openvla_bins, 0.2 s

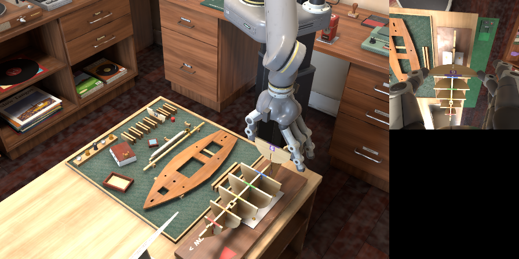R 219 41 1151, 4 77 64, 77 38 -51, 112, tips 0 -71 176, 30 96 176, 0 64 178, -30 99 175. Base. Camera 1806, -2 -76 -64

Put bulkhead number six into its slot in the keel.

128 130 130 128 129 129 162 128 128 128 128 128 128 128 128 128 128 128 128 128 128 128
